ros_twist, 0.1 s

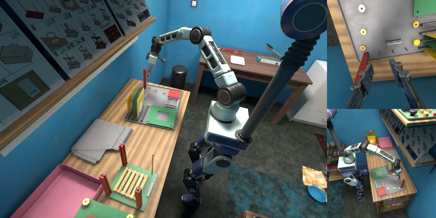R 612 -342 202, 23 4 -97, -19 98 0, 43. Base. Camera 209 768 928, 16 -71 -68, -96 -28 7

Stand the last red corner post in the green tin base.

twist: {linear: {x: 0.039, y: -0.209, z: -0.088}, angular: {x: 0.08, y: 0.02, z: -0.34}}
gripper: {position: 0.043}
cmd_vel: {linear: {x: 0.000, y: 0.000}, angular: {z: 0.00}}
